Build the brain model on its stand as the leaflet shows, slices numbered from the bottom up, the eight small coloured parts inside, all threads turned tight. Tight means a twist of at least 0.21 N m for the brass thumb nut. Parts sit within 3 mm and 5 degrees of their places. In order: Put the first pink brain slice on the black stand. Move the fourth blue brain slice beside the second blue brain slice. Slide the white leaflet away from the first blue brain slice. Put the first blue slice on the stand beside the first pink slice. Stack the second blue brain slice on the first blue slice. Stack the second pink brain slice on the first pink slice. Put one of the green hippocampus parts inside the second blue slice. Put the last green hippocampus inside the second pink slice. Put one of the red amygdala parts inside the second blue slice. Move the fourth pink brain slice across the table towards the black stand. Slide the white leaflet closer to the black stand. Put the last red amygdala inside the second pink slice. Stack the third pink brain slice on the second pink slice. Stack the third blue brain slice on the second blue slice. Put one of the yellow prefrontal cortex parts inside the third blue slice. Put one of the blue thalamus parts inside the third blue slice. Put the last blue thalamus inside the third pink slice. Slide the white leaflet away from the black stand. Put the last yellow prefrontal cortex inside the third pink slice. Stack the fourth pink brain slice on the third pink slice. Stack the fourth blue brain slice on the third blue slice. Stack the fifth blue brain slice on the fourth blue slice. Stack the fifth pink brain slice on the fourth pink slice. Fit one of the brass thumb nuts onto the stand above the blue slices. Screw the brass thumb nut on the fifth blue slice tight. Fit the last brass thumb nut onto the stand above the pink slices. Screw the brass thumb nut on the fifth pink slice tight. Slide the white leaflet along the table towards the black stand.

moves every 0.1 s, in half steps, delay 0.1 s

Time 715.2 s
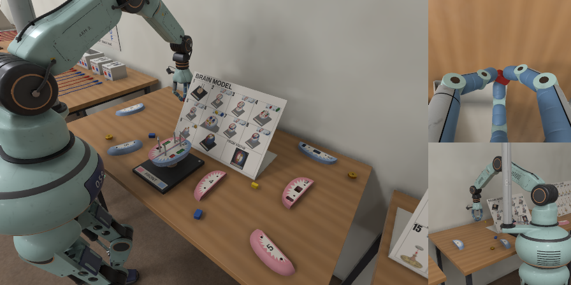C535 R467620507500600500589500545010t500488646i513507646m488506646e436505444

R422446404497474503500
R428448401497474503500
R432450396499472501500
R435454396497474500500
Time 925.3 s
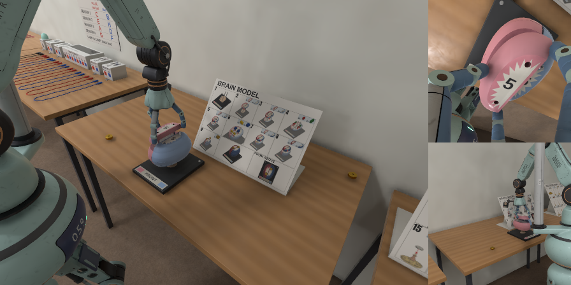C535 R462610421500600499578499437097t500476646i565534648m435534647e434479376

R500510500
R500508500
R500508500
R500510500
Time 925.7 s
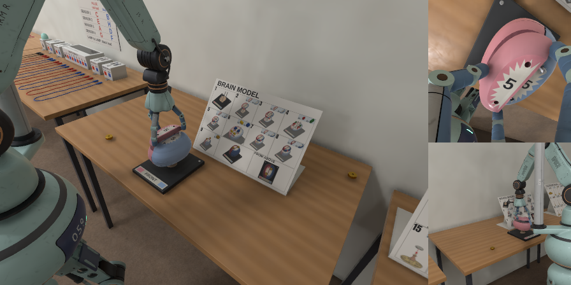C535 R462613421500600499578499437097t500476646i565534648m435534647e435480377

hold
hold
hold
Rt500486499i503502500m497502500
Rt500488499i502501501m498501501
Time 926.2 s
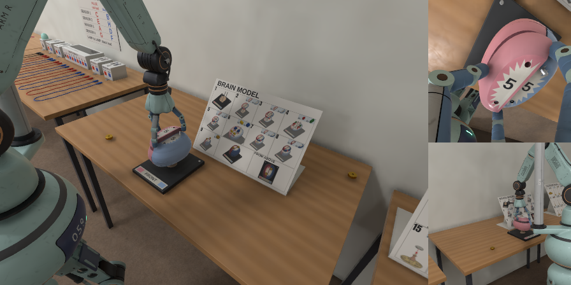C535 R462614421500600499578499437098t500476646i565534648m435534647e435481378

Rt500488498i501501501m499501501
Rt500495500i502502500m498502500
Rt500500501i501502499m499503499
Rt500502502i501503499
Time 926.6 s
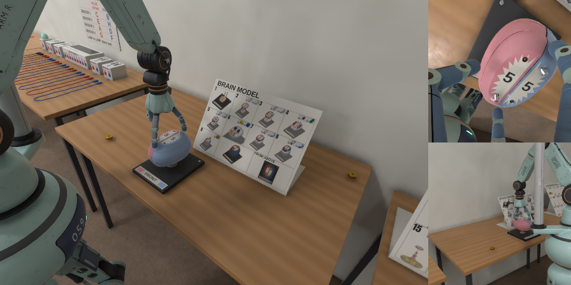C535 R462614421500600499578499437109t500463644i567536648m433535648e435481378

Rt500503502i500502499m500502499
Rt500502501m500502499
hold
hold
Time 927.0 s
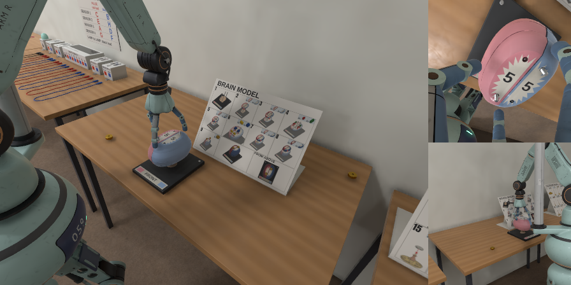C535 R462614421500600499578499437110t500466647i568538647m432538647e435481378

hold
R500486500
R500470500
R500458500
R500456500
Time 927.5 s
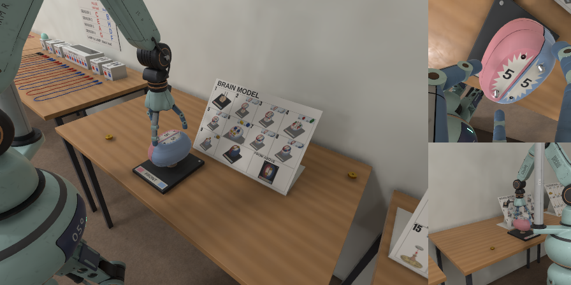C535 R462610421500600499578499437111t500466647i568538647m432539647e434479376

R500472500
hold
R500500500
hold
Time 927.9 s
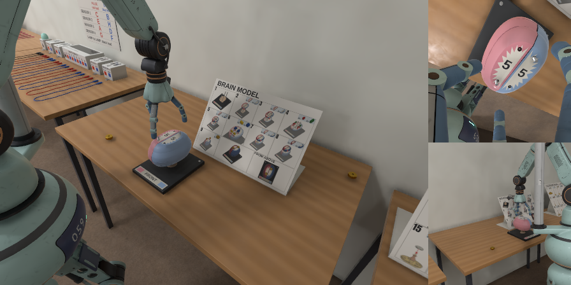C535 R462604421500600499578499437111t500466647i568538647m432539647e432477373

R500498500t500505500i496498499m505497500
R500484500i490495499m511494500
R500470500
R500466500t500502500i490495500m510494500
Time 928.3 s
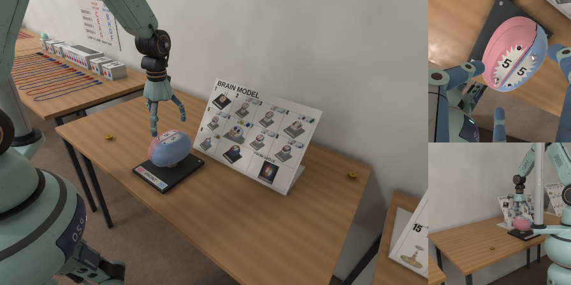C535 R462601421500600499578499437094t500471647i559534646m441534647e430475371

R500470500i489494500m510494500
R500480500i489494500m510494500
Ri489494500m510494500
Ri489494500m510494500
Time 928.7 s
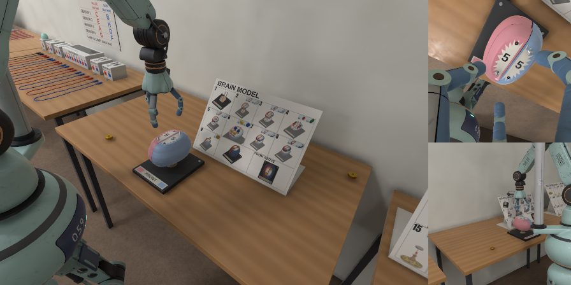C535 R462597421500600499578499437078t500471647i549528646m451528647e429474369

Ri489494500m510494500
Ri490494500m510494500
Ri490494500m511494500
Ri490494500m511494500
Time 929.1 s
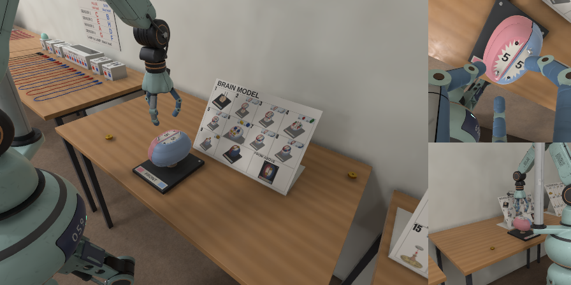C535 R462597421500600499578499437060t500471647i537522646m462521647e429474369

Ri490494500m511494500 B504500500
Rt500502499i498499499m502499499 B515501500
Rt500506498i495497498m505497498 B530502500
Rt500501500i498499500m502499500 B543503500
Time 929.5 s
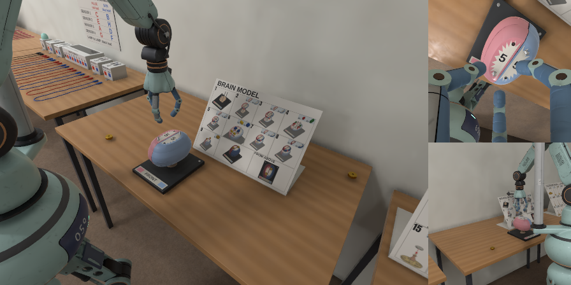C535 R465596422501600499578499437046t500472646i528517646m472516646e431474369

Rt500504499i493496499m508496498 B553504500
Rt500506498i489494497m511494497 B558504500
Rt500499500i500499500m501500500 B560504500
Rt500494502i503501502m497502502 B557503500
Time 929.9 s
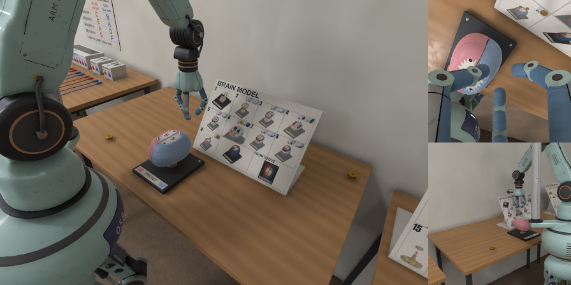C535 R492597427500600499578499437028t500478644i520512644m481511644e459474375

Rt500493502 B550503500
B540503500
B526502500
hold
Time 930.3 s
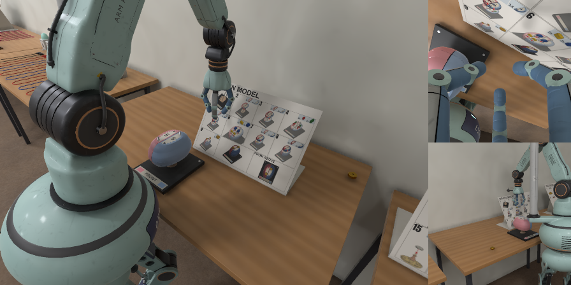C535 R511597431500600499578499437041t500471646i525514647m476514646e476474379

hold
hold
hold
hold
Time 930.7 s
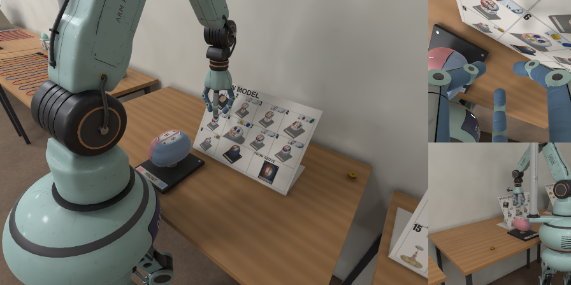C535 R509597431500600499578499437041t500471646i525514647m476514646e476474378

hold
hold
hold
R515490492501504499500
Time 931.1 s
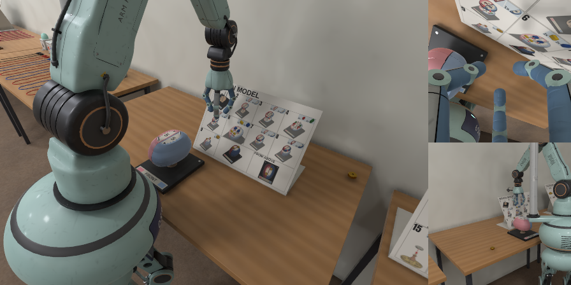C535 R510597431500600499578499437041t500471646i525514647m476514646e476474379

R536484484503510497500
R555490469504520496500
R570500452507528493500
R582508439509536490500
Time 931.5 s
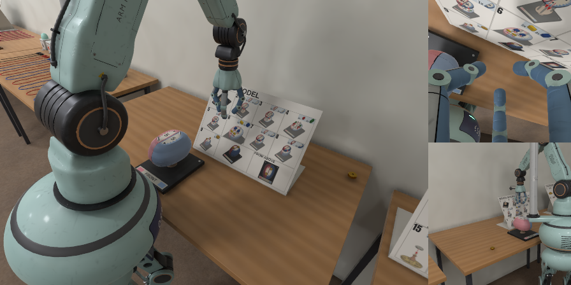C535 R519595426503600501571499429041t500471646i525514647m476514646e478473376

R587512430512540489500
R586516424512544489500
R585518423513544488500
R585520426515544489500
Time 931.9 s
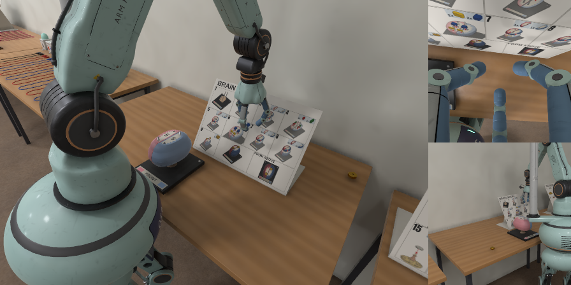C535 R540598409513599509542503409041t500471646i525514647m476514646e484473367

R585520429516544491500
R590522430518546492500
R590524433519546493500
R590526438521544492500
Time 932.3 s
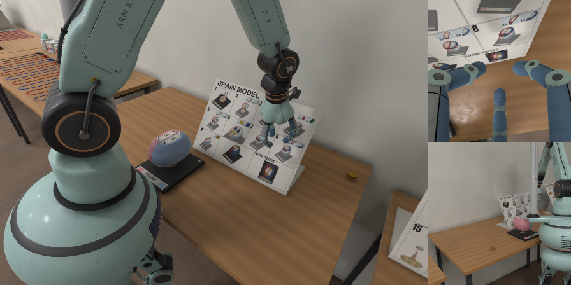C535 R557602397520597516514513402041t500471646i525514647m476514646e491475363

R593526444522544493500
R596528452524546494500
R598530462524544494500
R602532476525544496500
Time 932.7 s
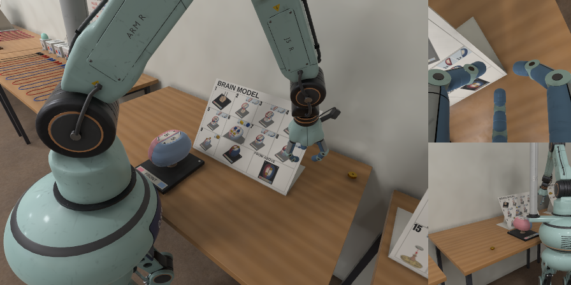C535 R577608386531592523482530406041t500471646i525514647m476514646e502482358

R604532489527544497500
R605534503528540498500
R609536517528538498500
R608538532528536498500
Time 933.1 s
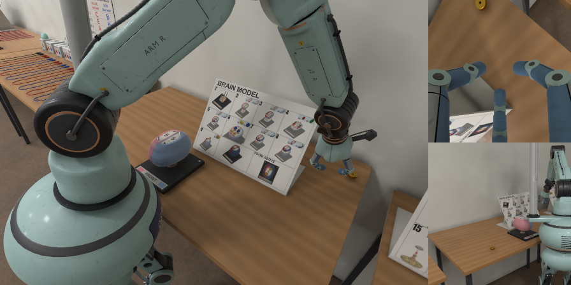C535 R600615384539587530455547424041t500471646i525514647m476515646e516494355

R604540545525534499500
R600544560523530499500
R590544567520524499500
R575546567517516499500
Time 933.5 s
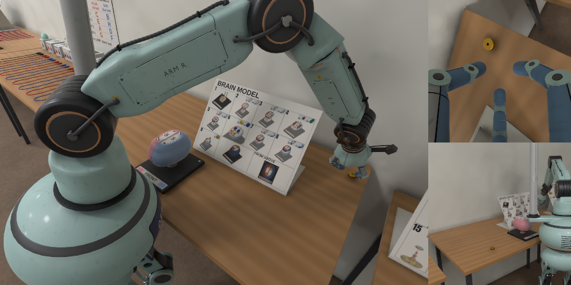C535 R622624394546582534439557445041t500471646i525514647m476515646e528513359

R557546559513510498500
R536544543507506498500
R520538529
R508522515
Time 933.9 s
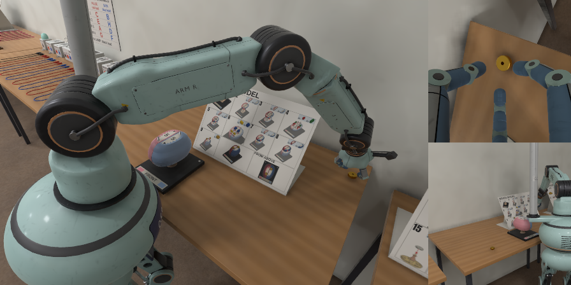C535 R633634404548580537435561454041t500471646i525514647m476515646e534531364

R502510507
hold
hold
R512508511
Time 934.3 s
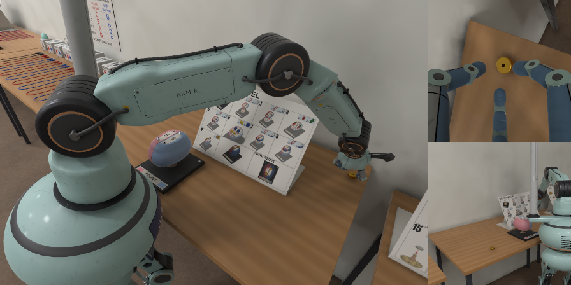C535 R633636405549579537436561454041t500471646i525514647m476515646e534535365

R524518519
R527528521
R525528520
R516530512
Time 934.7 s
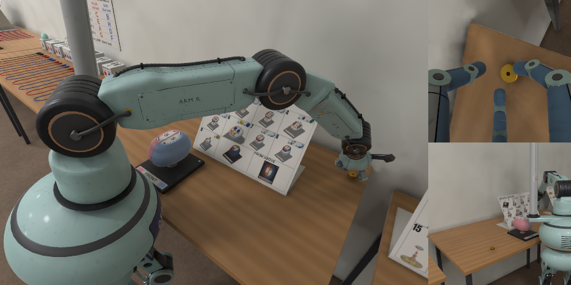C535 R638640409549579537436561454041t500471646i525514647m476515646e535543366

R506528505
R501518501
hold
hold
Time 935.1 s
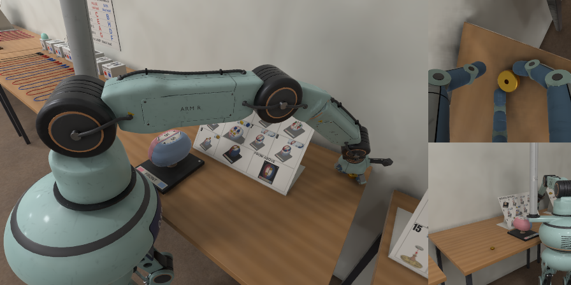C535 R639645410549579537436561454041t500471646i525514647m476515646e536551367

hold
Ri496498500m503498500
hold
Ri496498500m504498500
Rm503498500
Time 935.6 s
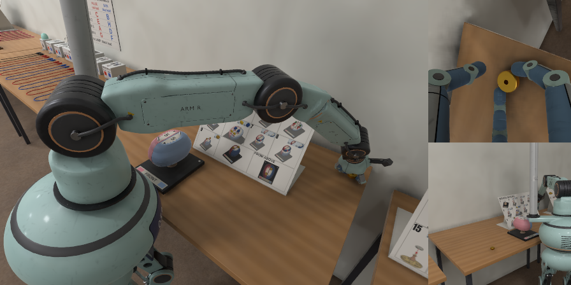C535 R639645410549579537436561454037t500471646i522513647m478513647e536551367

Ri496498499m503498500
Ri494497499m504497500
hold
Ri493498498m506498499
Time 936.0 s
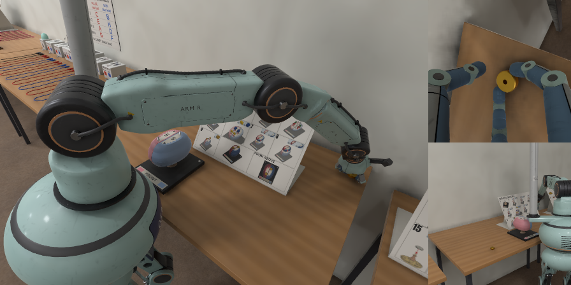C535 R639645410549579537436561454035t500471646i521511647m478511648e536551367

Rm507498497
Ri494500498m507500498
Ri495502498m507501498
hold
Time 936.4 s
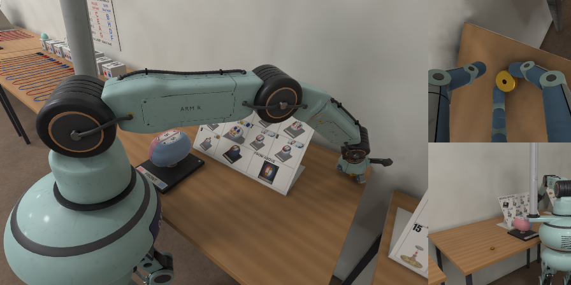C535 R639645410549579537436561454034t500471646i520511647m479511647e536551367

R500496500
R500480500
R497460497
R487440491
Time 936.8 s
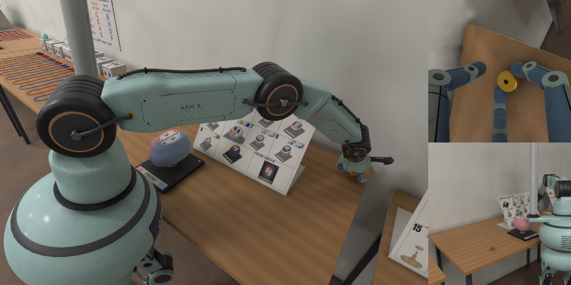C535 R639642410549579537436561454035t500471646i521513647m480512647e536550367

R473432479
R450454460
R432492447
R444534455
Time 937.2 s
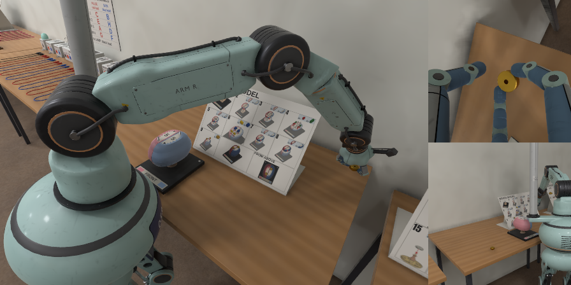C535 R631631404550579537436562454035t500471646i521513647m480512647e533532365

R469558475
R485562489
R494546497
R499524499
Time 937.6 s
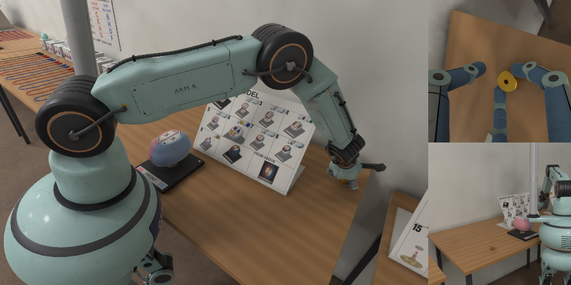C535 R625642399549579537436562454035t500471646i521513647m480512647e534530362

R500508500
hold
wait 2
R500504500
R500506500
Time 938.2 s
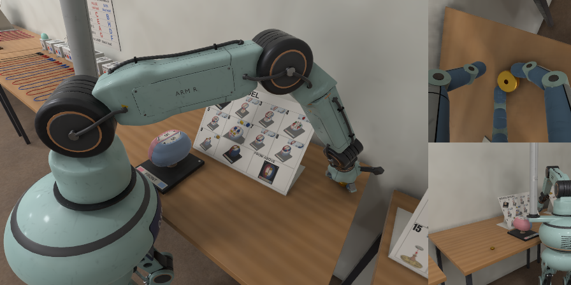C535 R625644399549579537436561454035t500471646i521513647m480512647e534533362

R500506500
R500500500
hold
hold
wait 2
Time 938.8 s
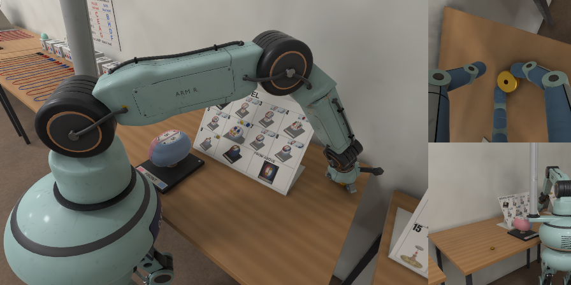C535 R625644399549579537436561454035t500471646i521513647m480512647e534533362

hold
Ri499498500m501499499
Ri499499500
Ri500501500m500501500
Rt500497500i501502500m498502500
Rt500495500i503503499m497503500
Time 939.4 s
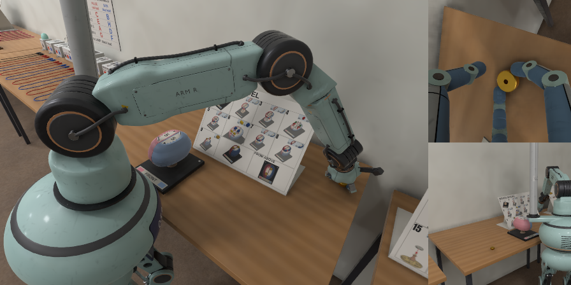C535 R625644399549579537436561454036t500471646i522513647m479512647e534533362

Rt500497500i504503500m496503500
R499496499t500499500m496502500
R499484499t500501500i503502500m495502500
R500472500i502501499m497501499
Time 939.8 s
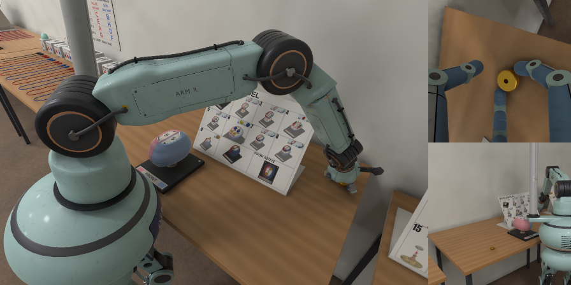C535 R625643399549579537436561454046t500468646i526516647m474515647e534532362

R500462500
R500460500i501500500
R500472500
hold
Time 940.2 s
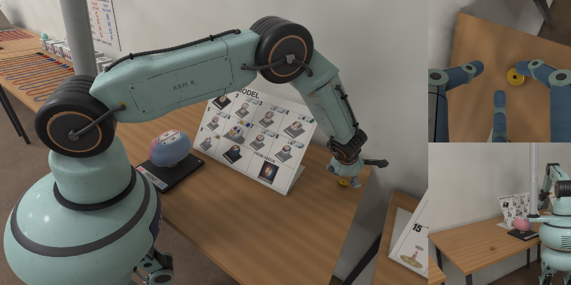C535 R625636399549579537436562454047t500468646i527516646m472516646e533527362

Ri500499500
hold
R500496500i499499500
R499480501496496499500t500504499i494497498m505497499
R499462501490488496500t500501500i499500500m500499500
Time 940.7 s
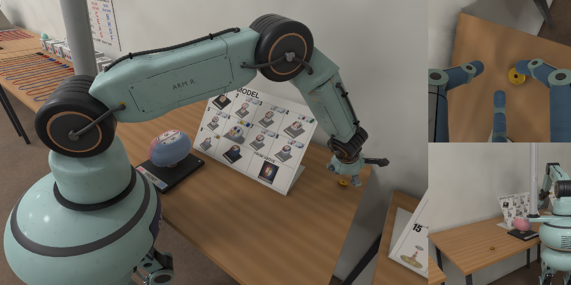C535 R625635399549579537436561454047t500468646i528516647m472516646e532526362

R496450502478472494500t500504499i495497498m505497498
R493446502468456490500t500499501i501501501m500500501
R492446503460442488500
R490448502454434488500
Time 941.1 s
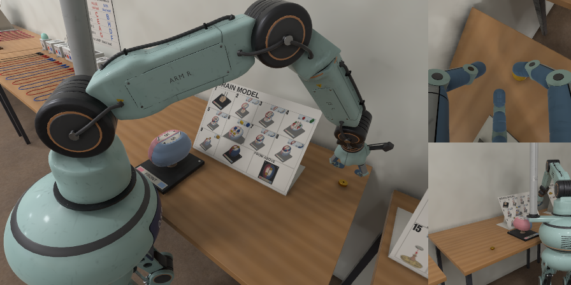C535 R624624399545582534455554429041t500471646i524514646m475514646e529517362

R490452502454430488500
R489460501457428491500i501500500
R490462502459424492500
R489464501460424494500
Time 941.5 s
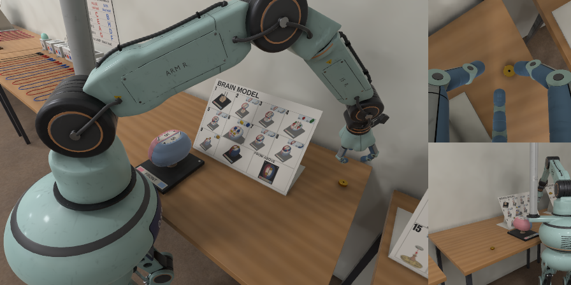C535 R622615399537588528498531405043t500470647i525515647m474515647e527514363

R489466501463424494500
R487468502464422495500
R487470502466420496500
R487472502467418500500
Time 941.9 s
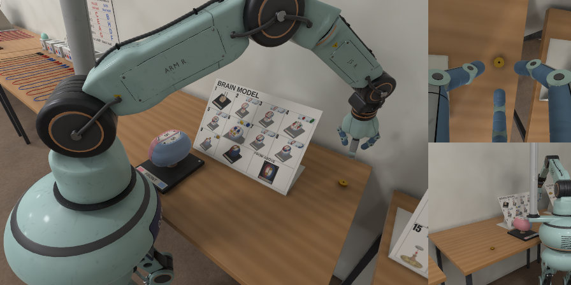C535 R619608399528594521554503416044t500470647i526515647m474515647e526512365

R487474502469418502500
R486476504472416502500
R486476504476416503500
R486478504478416504500
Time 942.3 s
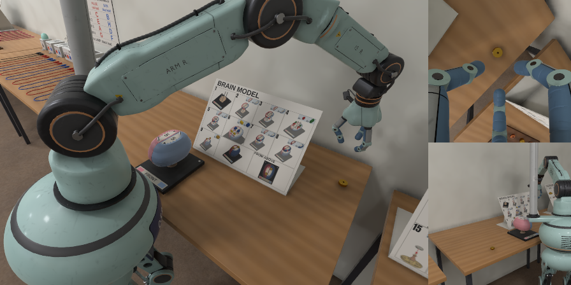C535 R615602400517598513593488465044t500470647i526515647m474515647e526513367

R485480505479416508500
R482480505481416510500
R481480507484416509500
R478482513486420509500
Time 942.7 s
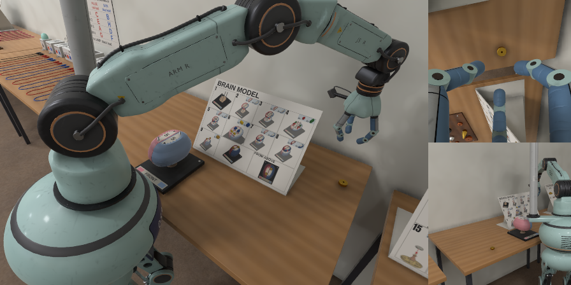C535 R611597400505600505593493537044t500470647i526515647m474515647e527518370

R475490531492442509500
R473500548495466506500
R483510549497486503500
R494514543
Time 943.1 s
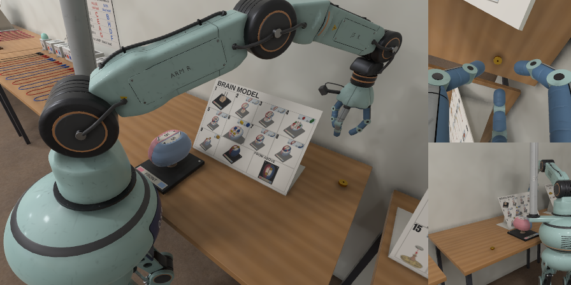C535 R606595406500600501574500567044t500470647i526515647m474515647e526520374

R501512525
hold
hold
hold
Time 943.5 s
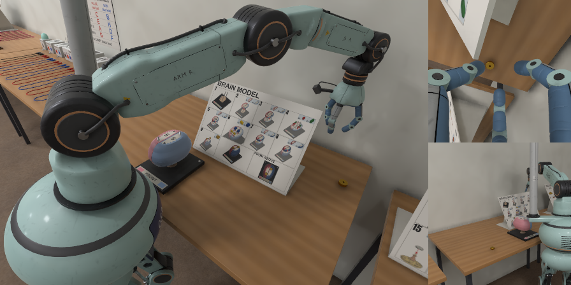C535 R606597412499600500573501569044t500470647i526515647m474515647e527524378

B502498500
B508492500
B515484500
B522476500
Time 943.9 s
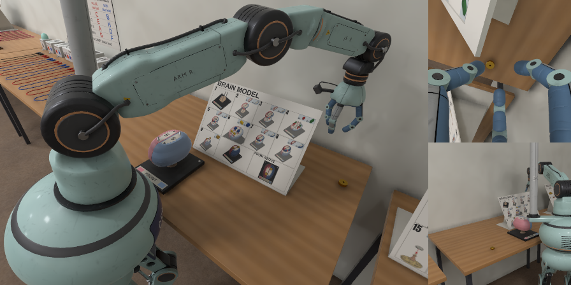C535 R607597411499600500573500569044t500470647i526515647m474515647e530524375

B527471500
B529470500
B528472500
B524476500
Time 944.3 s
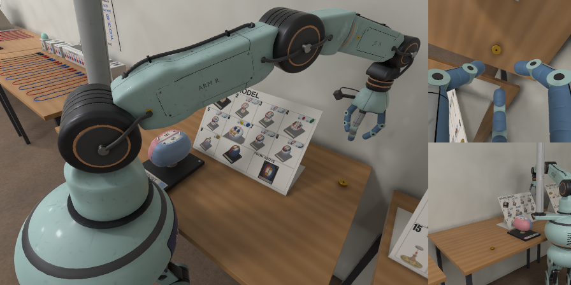C535 R619597401499600500573500569044t500470647i526515647m474515647e541524367

B517482500
B509490500
hold
hold
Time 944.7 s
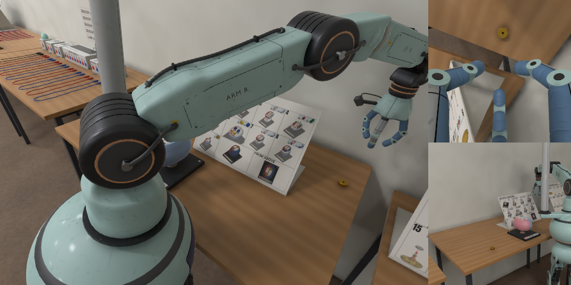C535 R629597394499600501573501569044t500470647i526515647m474515647e550524359

hold
hold
hold
hold
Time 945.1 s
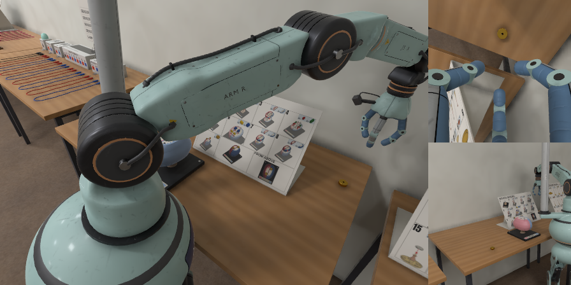C535 R628597394499600500573501569044t500470647i526515647m474515647e549524360

hold
R497518503
R495538503
R493562505
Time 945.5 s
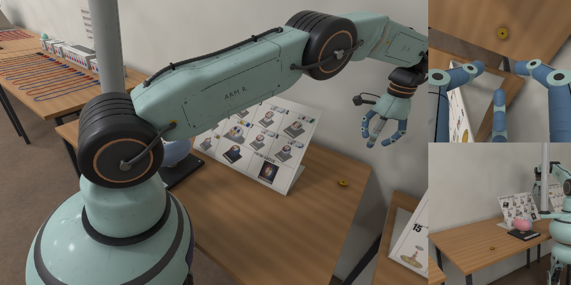C535 R628600395499600500573501569044t500470647i526515647m474515647e550525360

R491580508
R489596509
R489598509
R489592509
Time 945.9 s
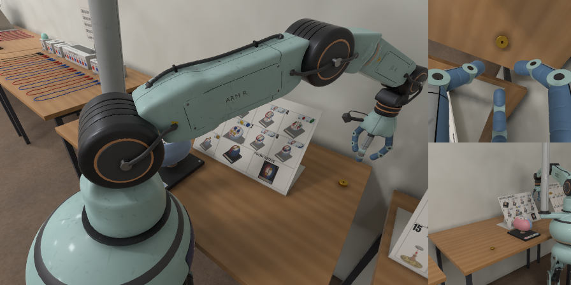C535 R626615396499600500573501568044t500470647i526515647m474515647e550529361

R491576508
R492558506
R493540505
R496522502
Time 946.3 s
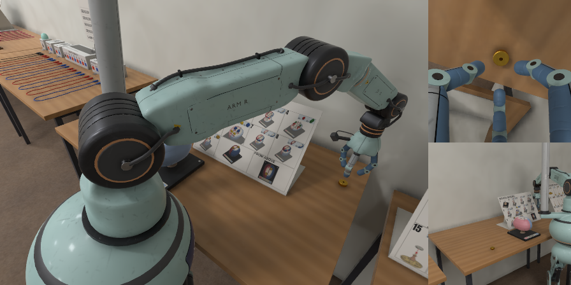C535 R624632397499600500573501568044t500470647i526515647m474515647e552536363

hold
hold
hold
hold
R503526503
